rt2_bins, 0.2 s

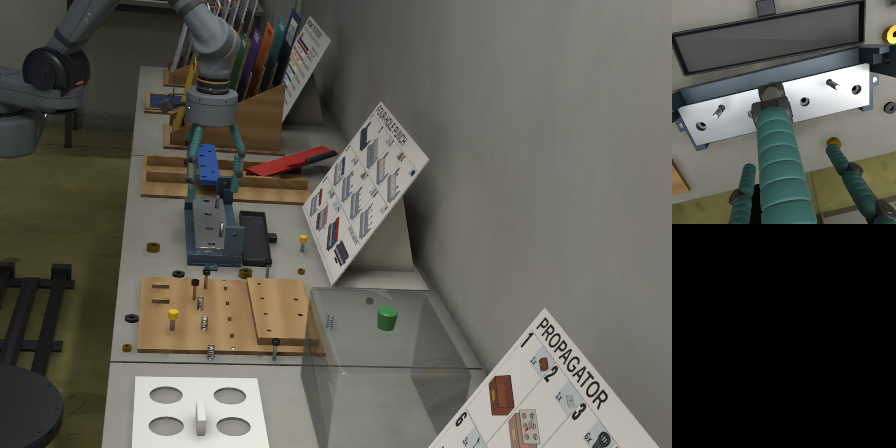R 506 -213 100, 0 -1 -100, 50 -87 0, 102. Base. Camera 391 -2052 742, 19 92 -35, 98 -16 12

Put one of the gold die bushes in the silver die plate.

0 128 128 128 128 128 128 53 128 120 128
